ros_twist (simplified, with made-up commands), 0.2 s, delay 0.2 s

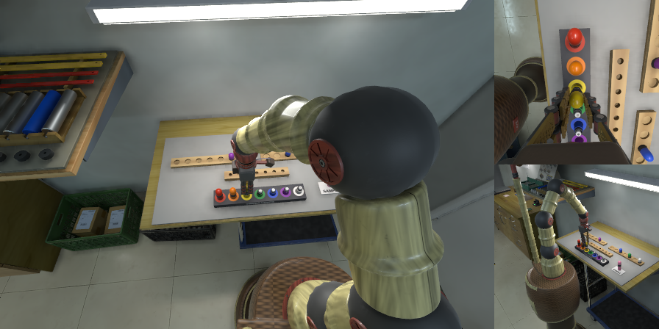R 436 209 115, 0 -1 -100, 99 12 0, 25. Camera 47 196 861, 55 2 -83, 3 -100 0

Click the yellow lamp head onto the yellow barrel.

twist: {linear: {x: 0.000, y: 0.002, z: -0.038}, angular: {x: 0.00, y: 0.00, z: 0.00}}
gripper: {position: 0.000}
